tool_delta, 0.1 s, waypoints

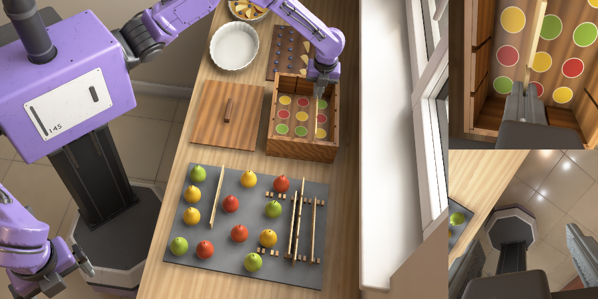R -302 806 245, 0 100 0, -80 0 -60, 94. L 287 1070 932, 1 100 0, -99 1 15, 3. Base. Camera 1205, -1 83 56, 100 1 0

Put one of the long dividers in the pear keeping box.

R500500500 L499500559500500500497 B500500500
